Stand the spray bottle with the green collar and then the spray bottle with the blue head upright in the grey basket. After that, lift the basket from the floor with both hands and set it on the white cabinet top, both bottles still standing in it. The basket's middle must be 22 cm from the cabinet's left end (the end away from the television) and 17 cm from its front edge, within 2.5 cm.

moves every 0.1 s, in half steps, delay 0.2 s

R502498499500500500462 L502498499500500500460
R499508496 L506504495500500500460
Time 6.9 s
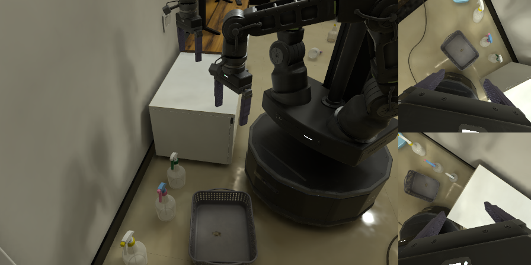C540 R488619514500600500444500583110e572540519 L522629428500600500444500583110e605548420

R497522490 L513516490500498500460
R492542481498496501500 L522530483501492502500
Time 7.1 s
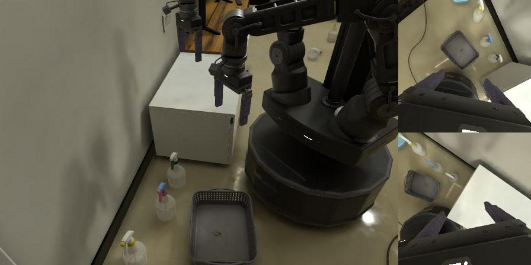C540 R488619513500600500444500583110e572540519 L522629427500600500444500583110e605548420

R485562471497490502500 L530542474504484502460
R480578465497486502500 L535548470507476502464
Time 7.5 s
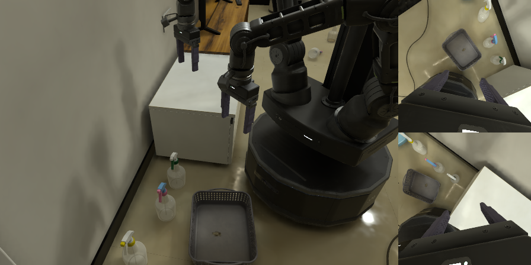C540 R486630509500600499440501580083e568542524 L527637423499600502437498578084e608547418

R475590456495476507500 L538552470508468501500
R477590455494478505500e420568563 L536550469507468502500
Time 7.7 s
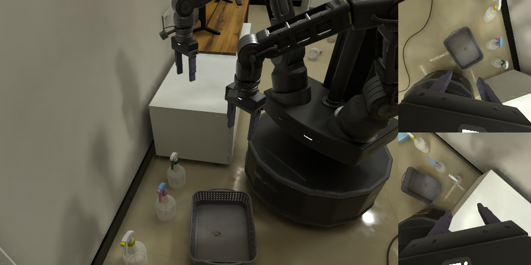C540 R483640504499600497434501575072e561545533 L531643420499600505429495570066e611546415

R478592456494478505500e427566543 L535550470507468502500
R478592456495478507500e430564525 L535550470508468501500
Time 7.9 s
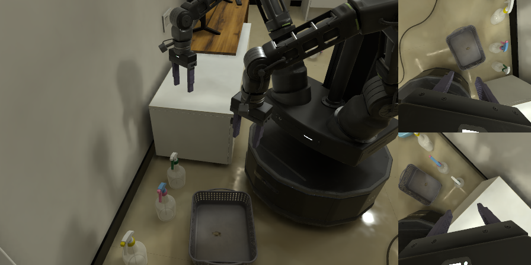C540 R480650500498600495428502569072e552552542 L535649416497600508421493560062e613546413

R478592456495476507500 L536550469508468501500
R478592459494476505500 L536552469508468501500
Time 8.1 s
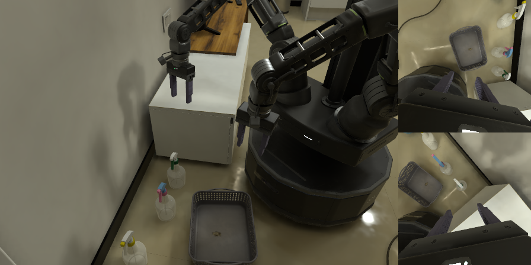C540 R478661495497600493422502563072e544560548 L539654413495599510414491550062e615546412

R478592459494478505500 L535550470507470502500
R478592459495478507500 L536550469507468502500
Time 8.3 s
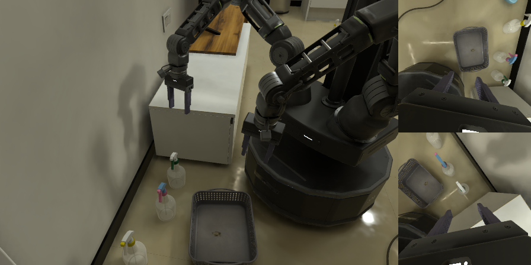C540 R475671490496599490417502555072e536567549 L543660409494599513408489538062e617546410

R479592463495478507500e449572490 L535550470508468501500
R480590468497480505500e454572490 L535552470508472501500
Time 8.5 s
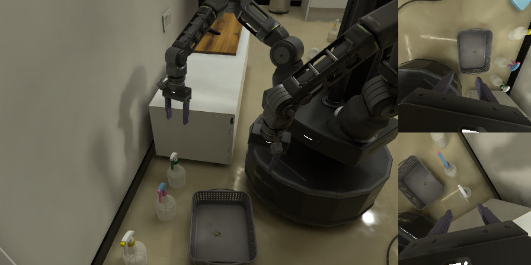C540 R473681485495599488412502548072e529574549 L546666406491599515405488527062e617546408

R483586472497484505500e460566485 L536552469506476501500
R491570482498490504500e472548484 L532542472503482500500
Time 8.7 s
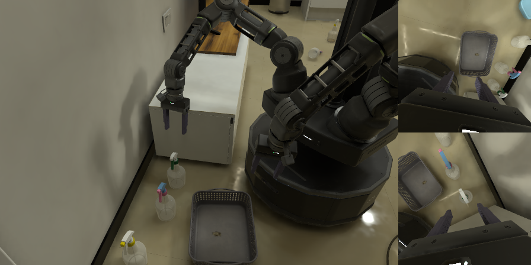C540 R471692481495599485409501541072e524582548 L550672403489598517402487515062e618547406

R495550491e483532488 L522530480
R496526498e491520495 L514518489500498500500
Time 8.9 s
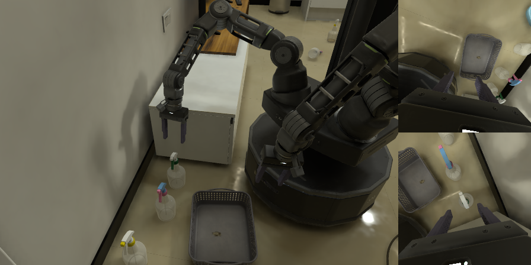C540 R469699478495599484407501536072e519590546 L553676400488598518401486508062e617548403

R498510501
hold
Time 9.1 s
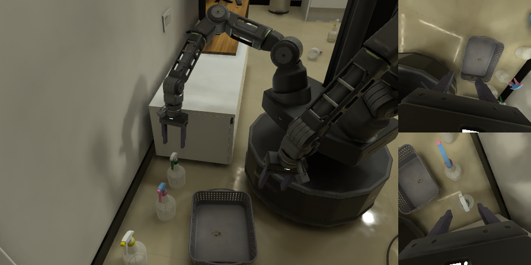C540 R469706477494598484406500535072e517593545 L556680397487598518401486504062e617549402

hold
hold
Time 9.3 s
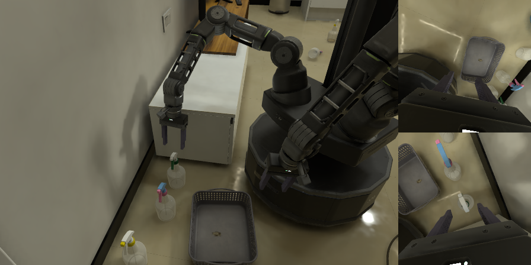C540 R468707477494598484406500535072e516595545 L556681397487598518401486504062e616549401

hold
hold
R500496500
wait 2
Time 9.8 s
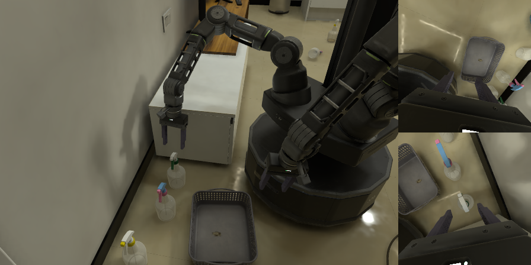C540 R468706477494598484406500535072e517595545 L556681397487598518401487504062e616549401

R502500499
R502514499
R500536497500502500500
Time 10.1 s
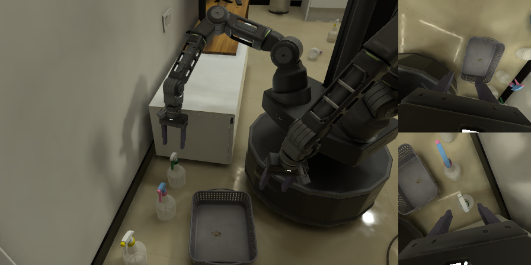C540 R468706477494598484406500535072e517594545 L556681397487598518401486504062e616549401

R498564494500504500500
R498582491500504500493
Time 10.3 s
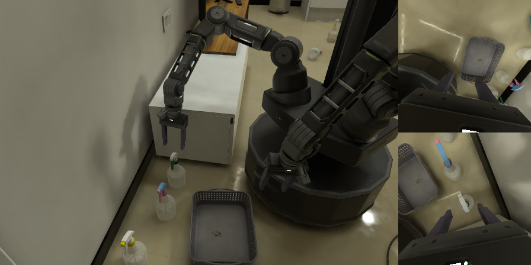C540 R468708477494598484406500535072e516595545 L556681397487598518401486504062e616549401

R498582491
R497572492e486552483
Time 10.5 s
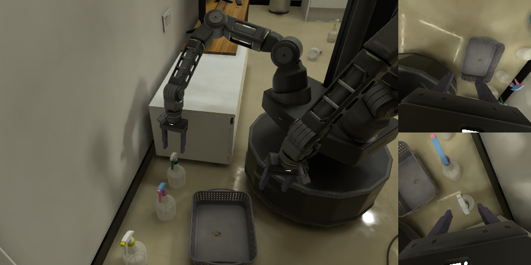C540 R468714476494599484407500536072e514599543 L556681397487598518401486504062e616549401

R498554494e491544489
R499538496500500503493e495534494
